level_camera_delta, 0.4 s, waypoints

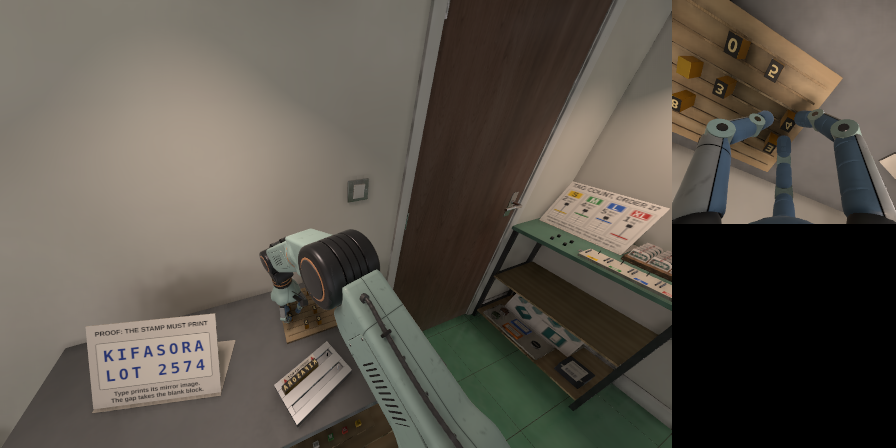R -158 676 510, 6 100 2, -93 7 -36, 29, tips 0 -23 147, 20 11 147, -19 11 146. Base. Camera 726, 0 52 85, 100 0 0

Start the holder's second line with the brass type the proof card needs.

R500513500500500500499i499500499m500500500 B500500500
